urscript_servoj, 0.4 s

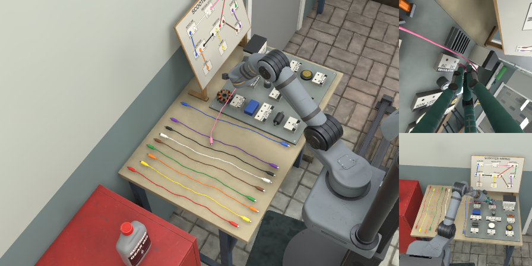R joints 28 -13 50 97 -98 47 150, 638 -392 74, 19 -72 -67, 93 -9 36, 10. Torso joints 771. Base. Camera 2 911 1653, 34 -46 -82, -85 -52 -6
servoj([0.4888, -0.2228, 0.8645, 1.6989, -1.7031, 0.8245, 2.6155])
rq_move(235)
set_torso([0.771])
set_base([0.000, 0.000, 0.0000])

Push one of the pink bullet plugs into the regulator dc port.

servoj([0.5009, -0.2681, 0.9219, 1.7209, -1.8477, 0.9086, 2.7466])
rq_move(237)
set_base([0.000, 0.000, -0.0003])
